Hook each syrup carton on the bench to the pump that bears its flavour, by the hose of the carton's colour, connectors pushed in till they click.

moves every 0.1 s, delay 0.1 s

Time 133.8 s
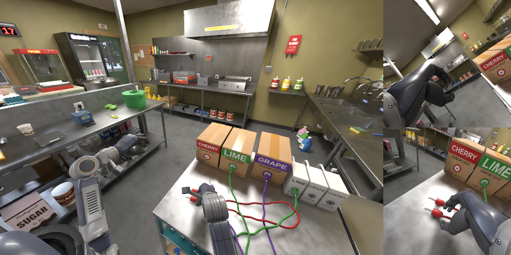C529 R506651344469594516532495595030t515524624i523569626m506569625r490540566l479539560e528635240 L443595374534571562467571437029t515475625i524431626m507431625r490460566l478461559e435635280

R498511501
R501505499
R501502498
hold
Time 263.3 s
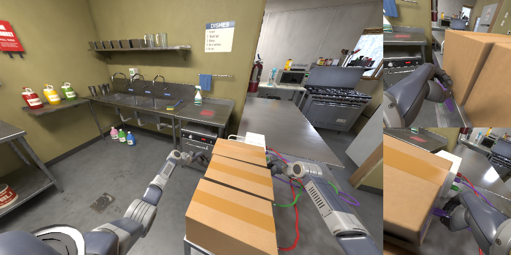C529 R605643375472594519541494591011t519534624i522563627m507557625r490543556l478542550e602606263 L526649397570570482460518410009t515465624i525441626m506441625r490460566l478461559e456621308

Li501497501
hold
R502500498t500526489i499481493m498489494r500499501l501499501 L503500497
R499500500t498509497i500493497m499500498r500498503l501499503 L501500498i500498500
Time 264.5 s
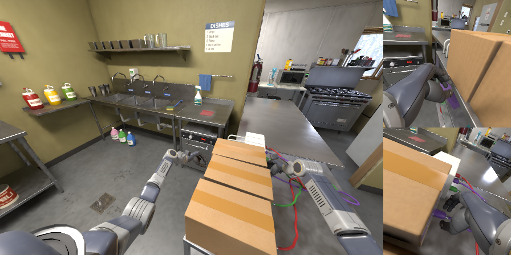C529 R605638375473594519542494591030t515524624i524569625m507569625r490540566l478539558e602605264 L519649399569570482459517411009t515465624i524441626m506441625r490460566l478461559e453619310

R515477489l500500501 L493499499
R522480483 L495499499
R517487486 L497499499i500501500
R506495494
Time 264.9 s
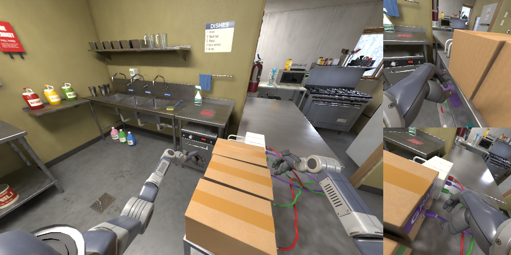C529 R612630370473594519542494590030t515525624i524569625m507569625r490540566l478539559e606603261 L517649399569570481459517411009t515465624i524441626m506441625r490460566l478461559e452619310

hold
hold
R499499499
hold
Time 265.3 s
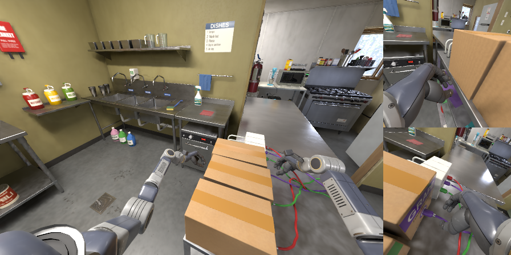C529 R612630370473594519542494591030t515525624i524569625m507569625r490540566l478539559e606603261 L517649399569570481459517411008t515465624i524442626m506441625r490460566l478461559e453619310

hold
hold
R504485490502499498500t500492500i500507500m500507500 L486491498503499501500t500506500i500493500m500494500
R509471480505498496500t500491500i500508500m500508500e512500482 L471481496506498502500t500515500i500485500m500485500
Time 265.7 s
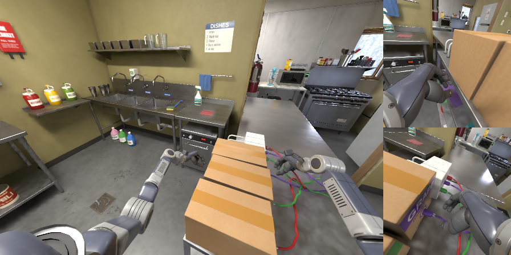C529 R613628368474594519541493591033t515523624i524571625m507571625r490540566l478539559e607603259 L514648399569571483459518411011t515466624i524440626m506440625r490460566l478461559e451620308

R509464467508498495500i500507500e514506471 L463473491509498502500t500516500i500485500m500485500e478511485
R506463458510497494500e511512464 L461468485510498502500t500511500
R502469451511496493500 L466464478510498503500
R497478447510496493500 L472462473511498503500
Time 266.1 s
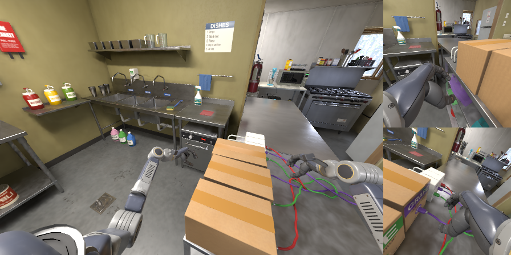C529 R617613352482593532536476590047t515516624i524578625m507577625r490540566l478539559e612609243 L498635394566575497462530413041t515481625i524426626m506425625r490460566l478461559e442627300

R495484448509497493500 L477462470511498503500
R494486452509497494500e488523461 L479462469510498503500
R494489460507497495500e488518468 L481463469509499502500
R495492470505498497500e489513477 L482467471509499502500
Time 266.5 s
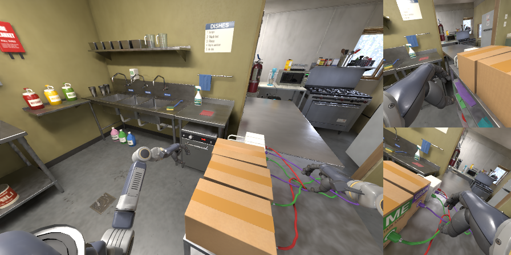C529 R615606332489589544530461587047t515516624i524578625m507577625r490540566l478539559e607619226 L489618381563577511463542417041t515482625i524425626m506425625r490460566l478461559e439632290

R497496484503498498500 L486473477507499502500
R499499495 L490480483505499502500
L494489491
hold
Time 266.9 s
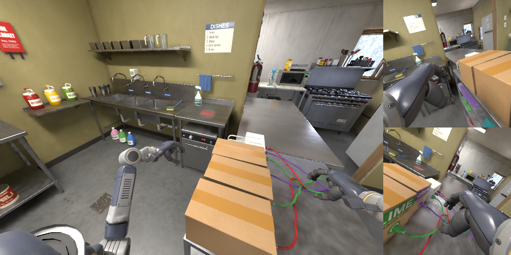C529 R614605328490588546527458586047t515516624i524578625m507577625r490540566l478539559e605621223 L484609374560578519463548420042t515482625i524425626m506425625r490460566l478461559e439634287

hold
hold
hold
hold
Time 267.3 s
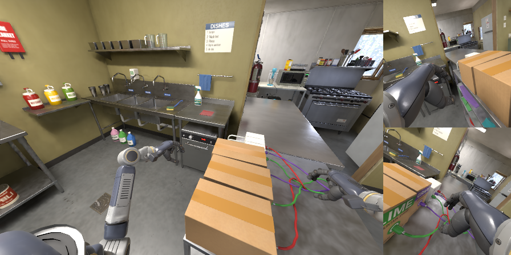C529 R614605328490588546527458586047t515516624i524578625m507577625r490540566l478539559e605621223 L484609374560578519463548420042t515482625i524425626m506425625r490460566l478461559e439634287

hold
hold
hold
hold
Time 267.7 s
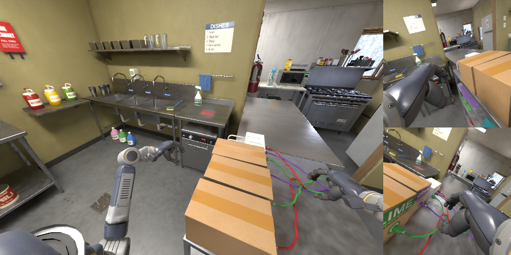C529 R614605328490588546527458586047t515516624i524578625m507577625r490540566l478539559e605621223 L484609374560578519463548420042t515482625i524425626m506425625r490460566l478461559e439634287

hold
hold
hold
hold
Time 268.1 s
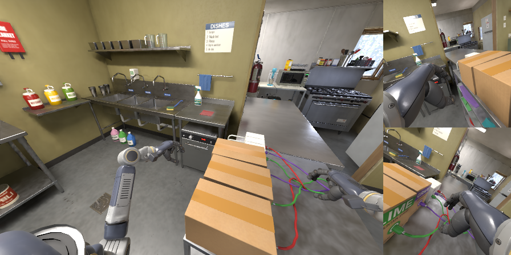C529 R614605328490588546527458586047t515516624i524578625m507577625r490540566l478539559e605621223 L484609374560578519463548420042t515482625i524425626m506425625r490460566l478461559e439634287

done
